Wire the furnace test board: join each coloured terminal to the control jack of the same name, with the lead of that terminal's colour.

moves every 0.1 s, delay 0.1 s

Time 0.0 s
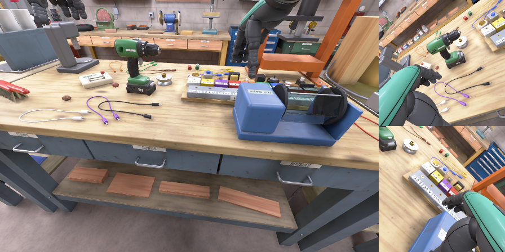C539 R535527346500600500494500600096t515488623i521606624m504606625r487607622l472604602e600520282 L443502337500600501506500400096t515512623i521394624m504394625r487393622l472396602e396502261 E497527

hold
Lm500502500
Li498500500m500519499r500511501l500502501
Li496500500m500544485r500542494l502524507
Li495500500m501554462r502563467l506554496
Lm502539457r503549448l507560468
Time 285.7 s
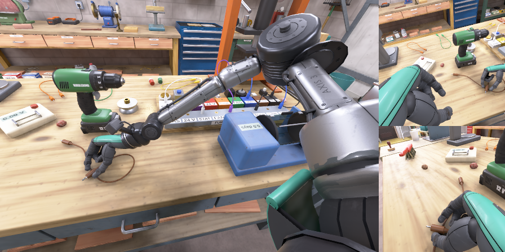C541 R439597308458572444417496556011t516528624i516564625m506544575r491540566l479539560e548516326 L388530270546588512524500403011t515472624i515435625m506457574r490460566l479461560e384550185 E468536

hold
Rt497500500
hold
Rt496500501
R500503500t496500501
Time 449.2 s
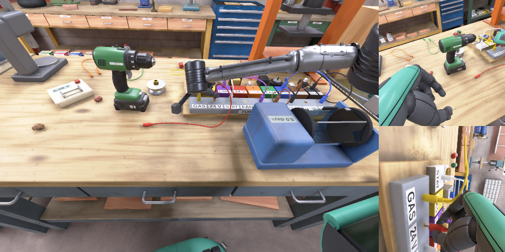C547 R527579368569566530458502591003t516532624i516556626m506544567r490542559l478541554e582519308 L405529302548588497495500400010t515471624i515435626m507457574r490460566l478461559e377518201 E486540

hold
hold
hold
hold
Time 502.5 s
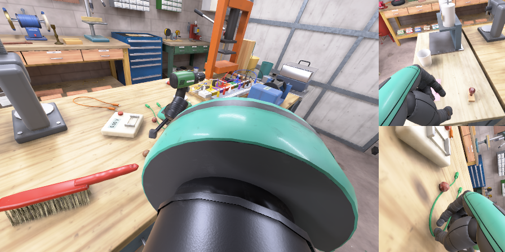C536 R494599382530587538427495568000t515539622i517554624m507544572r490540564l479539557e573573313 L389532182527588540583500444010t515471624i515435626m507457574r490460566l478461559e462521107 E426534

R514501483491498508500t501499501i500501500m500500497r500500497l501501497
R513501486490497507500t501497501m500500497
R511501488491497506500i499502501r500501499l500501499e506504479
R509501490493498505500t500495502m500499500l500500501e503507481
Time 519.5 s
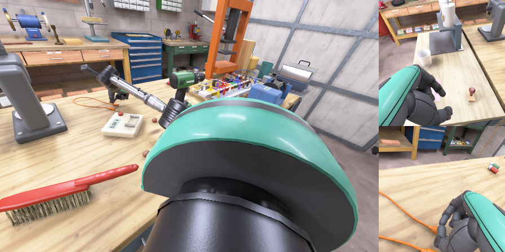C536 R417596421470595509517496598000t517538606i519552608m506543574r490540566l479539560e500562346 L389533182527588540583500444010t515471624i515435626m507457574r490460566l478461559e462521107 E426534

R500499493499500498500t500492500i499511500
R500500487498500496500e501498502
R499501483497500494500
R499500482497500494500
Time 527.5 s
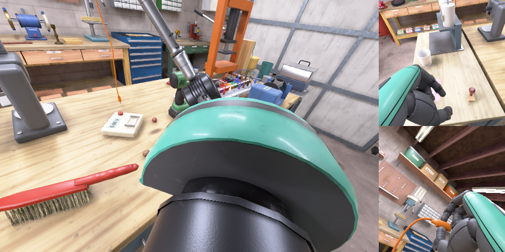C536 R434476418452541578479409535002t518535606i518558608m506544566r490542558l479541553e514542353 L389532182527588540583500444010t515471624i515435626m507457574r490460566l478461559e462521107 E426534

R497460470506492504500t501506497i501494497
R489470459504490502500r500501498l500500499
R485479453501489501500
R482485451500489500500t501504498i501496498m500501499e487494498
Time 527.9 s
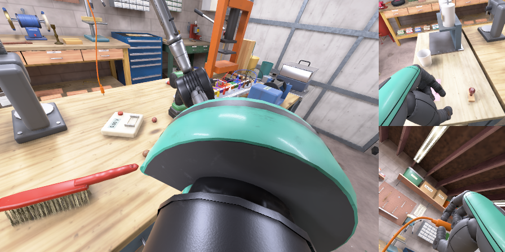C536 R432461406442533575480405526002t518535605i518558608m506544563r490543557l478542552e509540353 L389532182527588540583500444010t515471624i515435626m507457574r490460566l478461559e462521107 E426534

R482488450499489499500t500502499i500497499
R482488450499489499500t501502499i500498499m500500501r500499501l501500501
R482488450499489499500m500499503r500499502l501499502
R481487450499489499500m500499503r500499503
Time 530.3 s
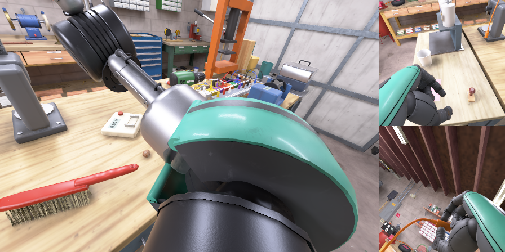C536 R390434295409540509461408502002t518534606i518559608m506544566r490542559l478540554e464513323 L389532182527588540583500444010t515471624i515435626m507457574r490460566l478461559e462521107 E426534

R500499499
hold
hold
R501499500
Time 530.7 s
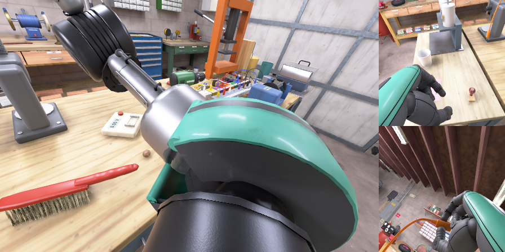C536 R390434295409539509461408502002t518534606i518559608m506544566r490542559l478540554e464513323 L389532182527588540583500444010t515471624i515435626m507457574r490460566l478461559e462521107 E426534

hold
hold
hold
R495496488500497500500
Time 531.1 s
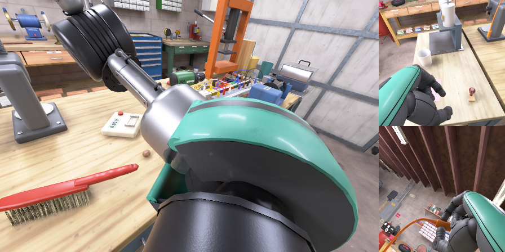C536 R390433295409539509461408502002t518534606i518559608m506544566r490542559l478540554e464513323 L389532182527588540583500444010t515471624i515435626m507457574r490460566l478461559e462521107 E426534

R491494477500495499500
R491494476500495499500
R493495482500496500500
R497497490
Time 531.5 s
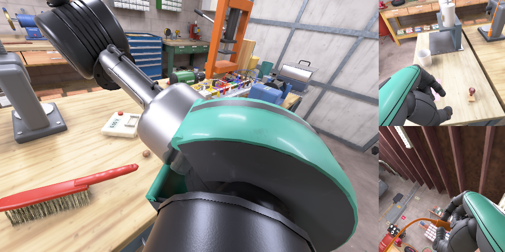C536 R387431286409540503460409500002t518534606i518559608m506544566r490542559l478540554e461510318 L389533182527588540583500444010t515471624i515435626m507457574r490460566l478461559e462521107 E426534

hold
hold
hold
hold
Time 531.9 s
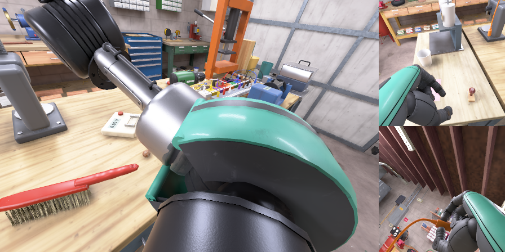C536 R387431285408540502460408499002t518534606i518559608m506544566r490542559l478540554e461510317 L389532182527588540583500444010t515471624i515435626m507457574r490460566l478461559e462521107 E426534

hold
hold
hold
hold
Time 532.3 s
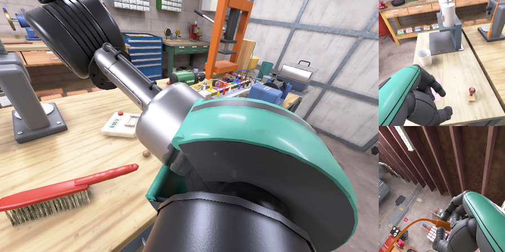C536 R387431285408540502460408499002t518534606i518559608m506544566r490542559l478540554e461510317 L389532182527588540583500444010t515471624i515435626m507457574r490460566l478461559e462521107 E426534

hold
hold
hold
hold
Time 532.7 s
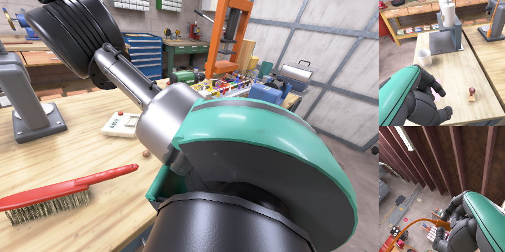C536 R387431285408540502460408499002t518534606i518559608m506544566r490542559l478540554e461510317 L389532182527588540583500444010t515471624i515435626m507457574r490460566l478461559e462521107 E426534

hold
hold
hold
hold
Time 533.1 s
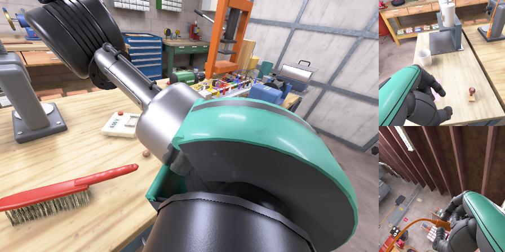C536 R387431285408540502460408499002t518534606i518559608m506544566r490542559l478540554e461510317 L389532182527588540583500444010t515471624i515435626m507457574r490460566l478461559e462521107 E426534

hold
hold
hold
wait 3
B499499500
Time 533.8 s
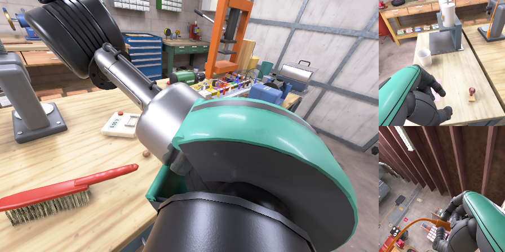C536 R387431285408540502460408499002t518534606i518559608m506544566r490542559l478540554e461510317 L389532182527588540583500444010t515471624i515435626m507457574r490460566l478461559e462521107 E426534

B495494498
B489488495
B483481493
B477476491
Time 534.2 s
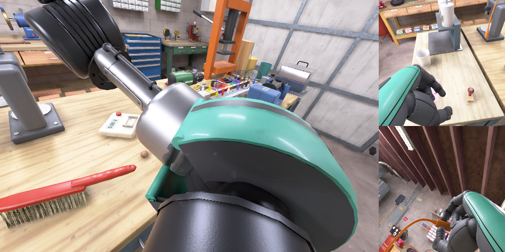C536 R386432284409541502459409499002t518534606i518559608m506544566r490542559l478540554e462510318 L389533182527588540583500444010t515471624i515435626m507457574r490460566l478461559e463521108 E426534

B473471490
B469467488
B467463487
B465461486
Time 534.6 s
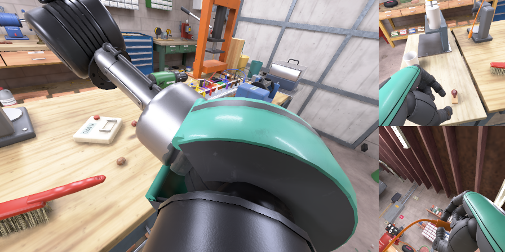C536 R387431285408540502460408499002t518534606i518559608m506544566r490542559l478540554e464510319 L389533182527588540583500444010t515471624i515435626m507457574r490460566l478461559e464521109 E426534

B464461486
B463461486
B464462486
B466464487
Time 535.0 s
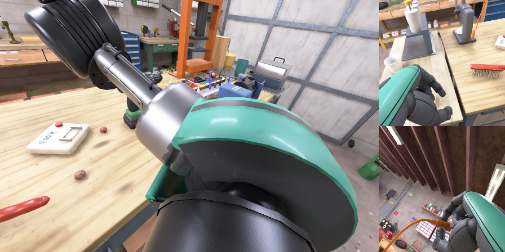C536 R387431285408540502460408499002t518534606i518559608m506544566r490542559l478540554e464510318 L389532182527588540583500444010t515471624i515435626m507457574r490460566l478461559e464521108 E426534

B470467488
B474471489
B478476491
B483481493
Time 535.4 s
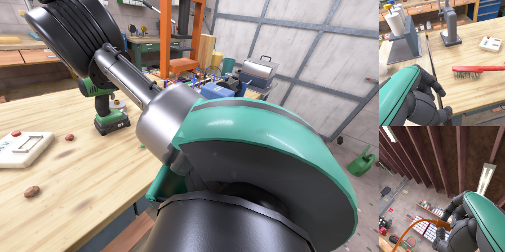C536 R387431285408540502460408500002t518534606i518559608m506544566r490542559l478540554e462510318 L389532182526588540583500444010t515471624i515435626m507457574r490460566l478461559e463521107 E426534

B489487496
B494494498
B498497499
B498494498
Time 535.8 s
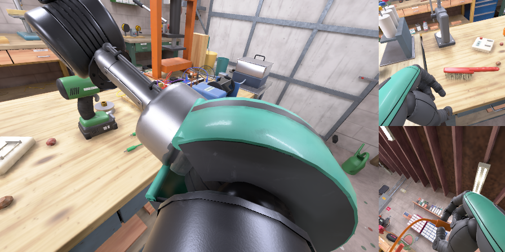C536 R387431285408540502460408500002t518534606i518559608m506544566r490542559l478540554e460510316 L389532182526588540583500444010t515471624i515435626m507457574r490460566l478461559e461521106 E426534

B496488496
B494482493
B492476491
B489471490
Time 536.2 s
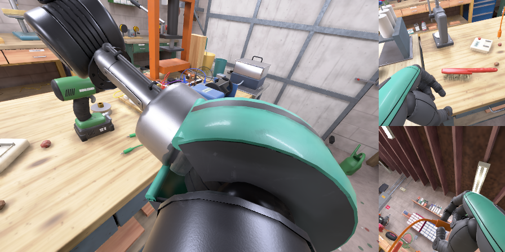C536 R387431285408540502460408499002t518534606i518559608m506544566r490542559l478540554e463510319 L389533182527588540583500444010t515471624i515435626m507457574r490460566l478461559e463521109 E426534

B488467489
B487463487
B485458486
B483455484
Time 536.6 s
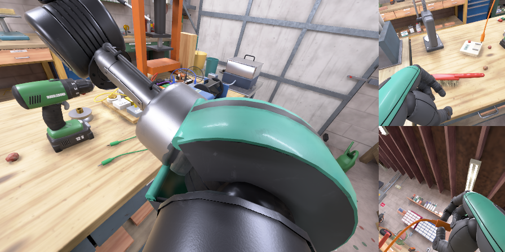C536 R387431285408540502460408499002t518534606i518559608m506544566r490542559l478540554e463510320 L389533182527588540583500444010t515471624i515435626m507457574r490460566l478461559e463521110 E426534

B483452483
B482450482
B481448482
B481447481
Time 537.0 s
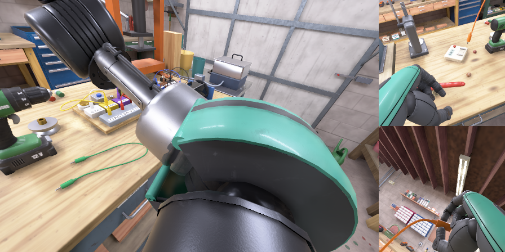C536 R387431285408540502460408499002t518534606i518559608m506544566r490542559l478540554e464510320 L389532182527588540583500444010t515471624i515435626m507457574r490460566l478461559e463521110 E426534

B481446481
B480446481
B480447482
B481449482
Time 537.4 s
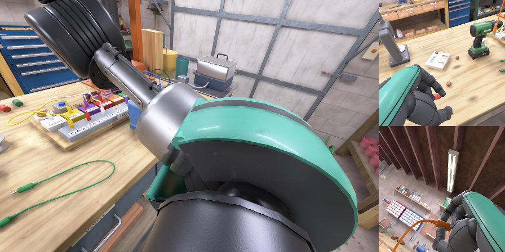C536 R387431285408540502460408499002t518534606i518559608m506544566r490542559l478540554e464510320 L389532182527588540583500444010t515471624i515435626m507457574r490460566l478461559e463521110 E426534

B483451483
B483453484
B484456485
B486460486
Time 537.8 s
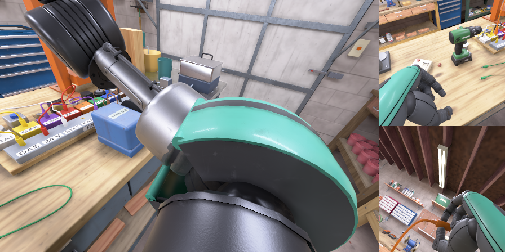C536 R387431285408540502460408499002t518534606i518559608m506544566r490542559l478540554e463510319 L389532182527588540583500444010t515471624i515435626m507457574r490460566l478461559e463521109 E426534

B488464487
B489468489
B490473491
B492479492
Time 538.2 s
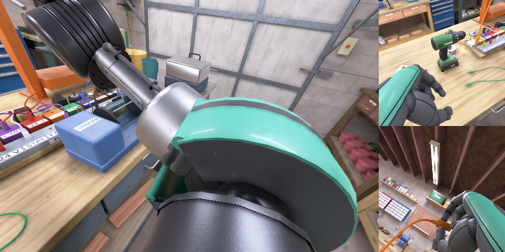C536 R387431285408540502460408500002t518534606i518559608m506544566r490542559l478540554e462510318 L389532182527588540583500444010t515471624i515435626m507457574r490460566l478461559e462521108 E426534

B494485494
B497490497
hold
B500496498
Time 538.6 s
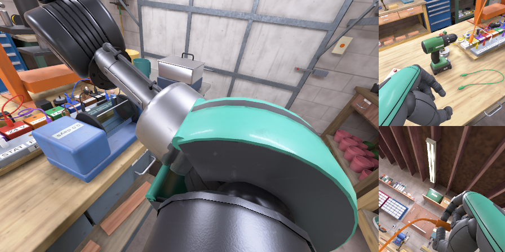C536 R387431285408540502460408499002t518534606i518559608m506544566r490542559l478540554e461510317 L389532182527588540583500444010t515471624i515435626m507457574r490460566l478461559e462521107 E426534

B500491496
B500482494
B501474492
B501467490
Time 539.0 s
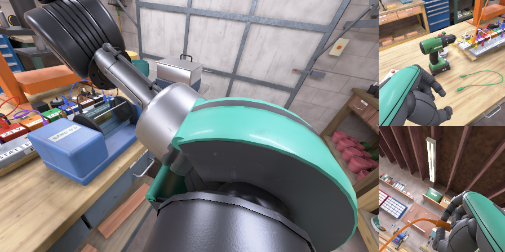C536 R387431284408540502460408499002t518534606i518559608m506544566r490542559l478540554e462510320 L389533182527588540583500444010t515471624i515435626m507457574r490460566l478461559e463521110 E426534

B501460488
B500455486
B501450484
B501445482
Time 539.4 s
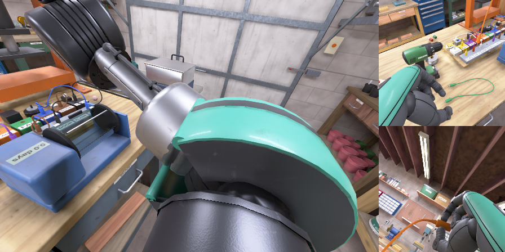C536 R387431285408540502460408499002t518534606i518559608m506544566r490542559l478540554e463510320 L389533182527588540583500444010t515471624i515435626m507457574r490460566l478461559e462521110 E426534

B501441481
B500438480
B500436480
B501435479
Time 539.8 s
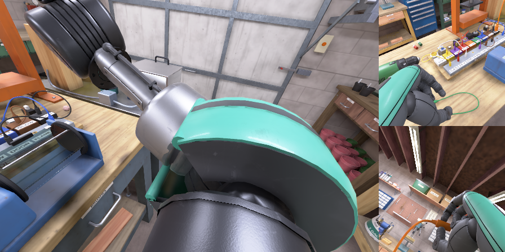C536 R387431285408540502460408499002t518534606i518559608m506544566r490542559l478540554e461510317 L389533182527588540583500444010t515471624i515435626m507457574r490460566l478461559e462521107 E426534

B501436479
B501437480
B501438481
B501440481
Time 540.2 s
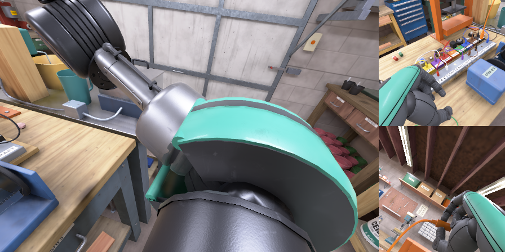C536 R387431285408540502460408499002t518534606i518559608m506544566r490542559l478540554e463510320 L389532182527588540583500444010t515471624i515435626m507457574r490460566l478461559e462521110 E426534

B500444482
B500449483
B501454485
B501459487
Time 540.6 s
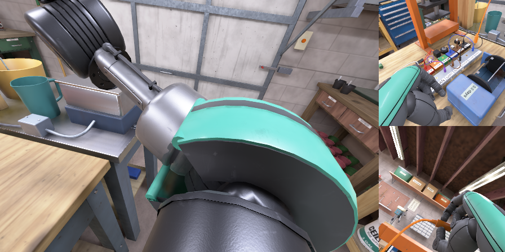C536 R387431285408540502460408500002t518534606i518559608m506544566r490542559l478540554e461510316 L389532182527588539583500444010t515471624i515435626m507457574r490460566l478461559e462521106 E426534

B501466489
B501473491
B500481494
B500488496
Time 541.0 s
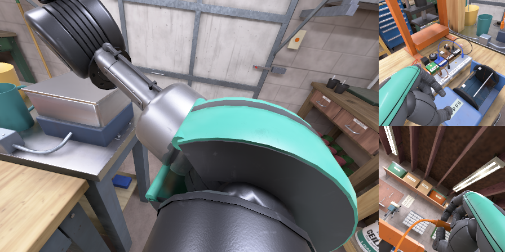C536 R387431285408540502460408500002t518534606i518559608m506544566r490542559l478540554e461510317 L389532182527588539583500444010t515471624i515435626m507457574r490460566l478461559e462521107 E426534

hold
hold
hold
hold
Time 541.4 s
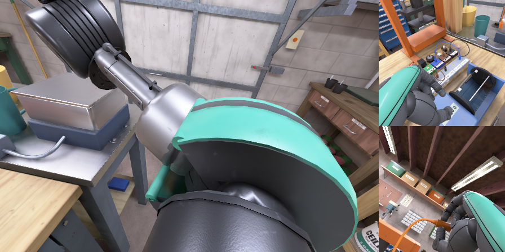C536 R387431285408540502460408499002t518534606i518559608m506544566r490542559l478540554e461510317 L389532182527588540583500444010t515471624i515435626m507457574r490460566l478461559e462521107 E426534

hold
hold
hold
E510500
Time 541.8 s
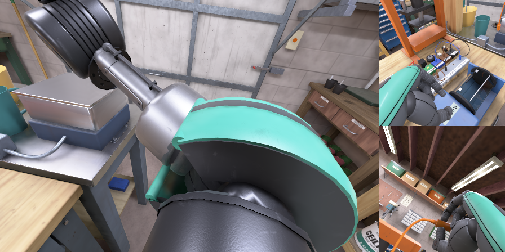C536 R387431285408540502460408499002t518534606i518559608m506544566r490542559l478540554e461510317 L389532182527588540583500444010t515471624i515435626m507457574r490460566l478461559e462521107 E426534

E531500
E561500
E592500
E620500
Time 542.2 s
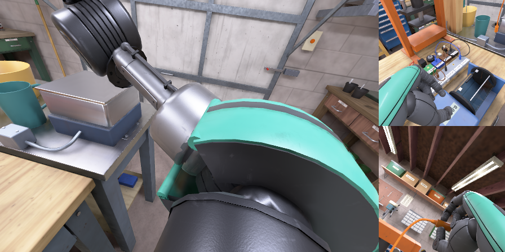C537 R397431302410540516460408506002t518534606i518559608m506544566r490542559l478540554e475510322 L383532200533588535573500432010t515471624i515435626m507457574r490460566l478461559e444521115 E435534

E641500
E653500
E656500
E648500
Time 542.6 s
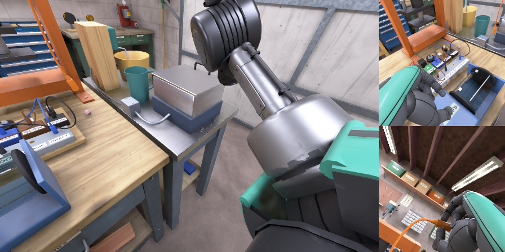C540 R457430348435540564470408527002t518534606i518559608m506544566r490542559l478540554e533509320 L388531272547588511522500403010t515471624i515435626m507457574r490460566l478461559e390520167 E470534

E631500
E605500
E573500
hold
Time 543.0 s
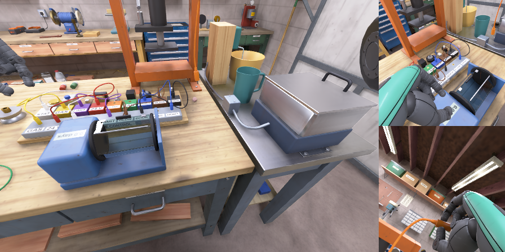C541 R526429353478540589489408539002t518534606i518559608m506544566r490542559l478540554e577508290 L428531324545588485468500405010t515471624i515435626m507457574r490460566l478461559e374519234 E501534

hold
hold
hold
hold
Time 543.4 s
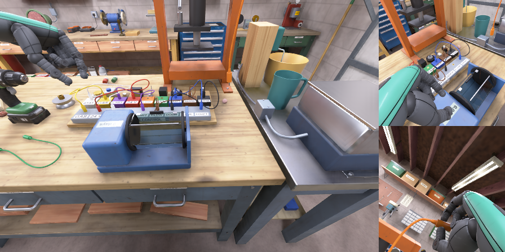C541 R538429351486540591492408539002t518534606i518559608m506544566r490542559l478540554e582508283 L437531331544588481459500409010t515471624i515435626m507457574r490460566l478461559e376519246 E507534

hold
hold
hold
hold
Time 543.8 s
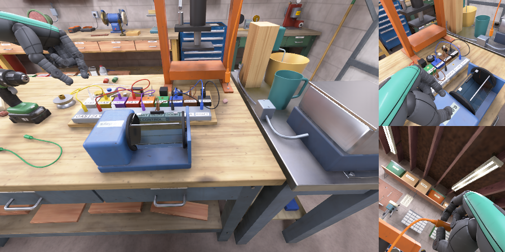C541 R538429351486540591493408539002t518534606i518559608m506544566r490542559l478540554e582508283 L437531331544588481459500409010t515471624i515435626m507457574r490460566l478461559e376519246 E507534

hold
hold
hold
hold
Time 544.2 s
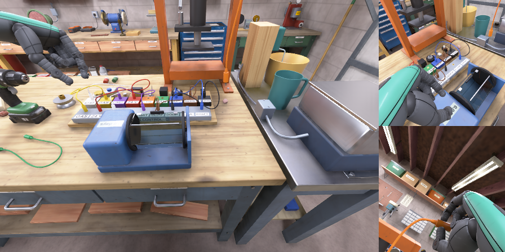C541 R538429351486540591493408539002t518534606i518559608m506544566r490542559l478540554e582508283 L437531331544588481459500409010t515471624i515435626m507457574r490460566l478461559e376519246 E507534

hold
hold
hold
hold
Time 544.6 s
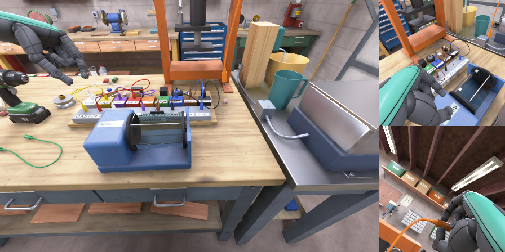C541 R538429351486540591493408539002t518534606i518559608m506544566r490542559l478540554e582508283 L437531331544588481459500409010t515471624i515435626m507457574r490460566l478461559e376519246 E507534

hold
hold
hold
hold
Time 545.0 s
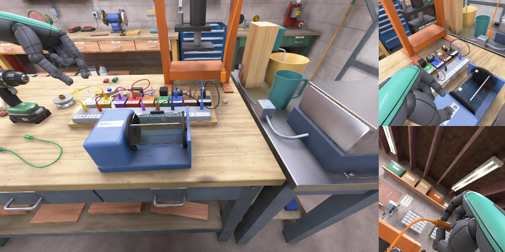C541 R538429351486540591493408539002t518534606i518559608m506544566r490542559l478540554e582508283 L437531331544588481459500409010t515471624i515435626m507457574r490460566l478461559e376519246 E507534

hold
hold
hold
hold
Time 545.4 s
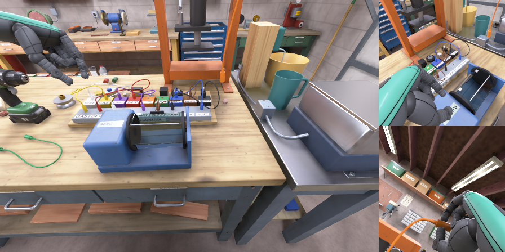C541 R538429351486540591493408539002t518534606i518559608m506544566r490542559l478540554e582508283 L437531331544588481459500409010t515471624i515435626m507457574r490460566l478461559e376519246 E507534

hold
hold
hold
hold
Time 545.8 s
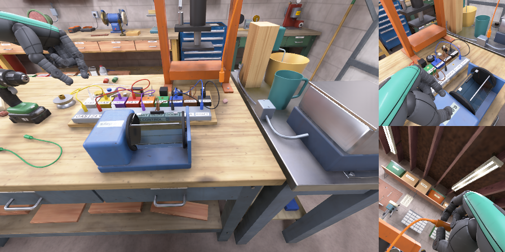C541 R538429351486540591493408539002t518534606i518559608m506544566r490542559l478540554e582508283 L437531331544588481459500409010t515471624i515435626m507457574r490460566l478461559e376519246 E507534

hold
R505506504500499500500
R511512508501497501500
R517518513501496501500
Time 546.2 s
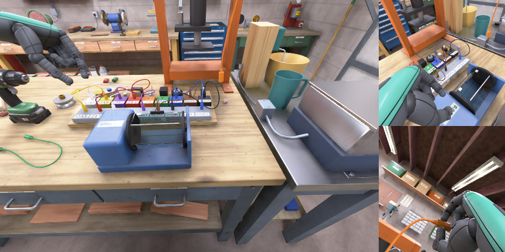C541 R539431352485540591492408539002t518534606i518559608m506544566r490542559l478540554e584512283 L437531331544588481459500409010t515471624i515435626m507457574r490460566l478461559e376519246 E507534

R521521516502495501500
R524525519502494502500
R527528520502493502500
R528530521502492502500
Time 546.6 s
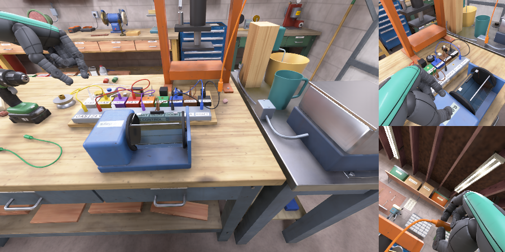C541 R548441359477537590491407536002t518534606i518559608m506544566r490542559l478540554e591524283 L437531331544588481459500409010t515471624i515435626m507457574r490460566l478461559e376519246 E507534

R528531522502492502500t500503498
R528531523502493502500t500504498i500497499l500500499
R528530522502493502500i501496499m500500499r500500499
R528530522502493502500t501505498i501495498m500501498r499501498l500501498
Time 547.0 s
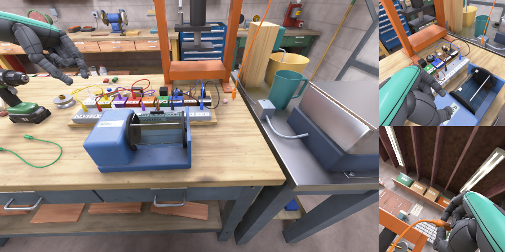C541 R560454368466533588490406532002t517535605i518559609m506544566r490542559l478540553e597536280 L437531331544588481459500409010t515471624i515435626m507457574r490460566l478461559e376519246 E507534

R528530522502493502500m500501497
R528531522502493502500t501506497i501494497r500501498
R527531521502493502500l500500499
R523534519500493501500i501493497
